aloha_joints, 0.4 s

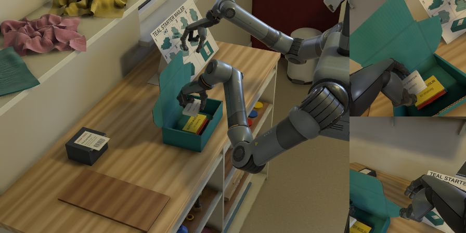R joints 35 38 -5 100 54 -81 36, 666 -228 263, 2 47 -88, 100 -1 2, 37, tips 17 20 124, 26 73 125, 6 73 124, -13 40 67. L joints 38 16 -46 103 8 -92 58, 579 -20 138, 2 -3 -100, -100 1 -2, 49, tips 16 -14 124, 26 -79 125, 6 -79 125, -14 -42 57. Torso joints 738. Base. Camera -27 1414 1248, 35 -72 -60, -92 -40 -5
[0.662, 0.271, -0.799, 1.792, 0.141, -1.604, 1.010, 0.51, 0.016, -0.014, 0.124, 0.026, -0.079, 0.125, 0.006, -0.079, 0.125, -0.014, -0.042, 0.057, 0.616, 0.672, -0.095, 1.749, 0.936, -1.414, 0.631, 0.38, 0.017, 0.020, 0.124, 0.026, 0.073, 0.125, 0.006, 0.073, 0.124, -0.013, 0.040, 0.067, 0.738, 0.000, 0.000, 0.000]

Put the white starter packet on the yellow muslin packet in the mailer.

[0.644, 0.239, -0.917, 1.612, 0.070, -1.454, 1.080, 0.36, 0.018, -0.032, 0.121, 0.026, -0.070, 0.124, 0.006, -0.070, 0.123, -0.013, -0.042, 0.057, 0.616, 0.672, -0.094, 1.749, 0.937, -1.414, 0.631, 0.38, 0.017, 0.021, 0.124, 0.026, 0.073, 0.124, 0.006, 0.073, 0.125, -0.013, 0.041, 0.067, 0.738, 0.000, 0.000, 0.000]
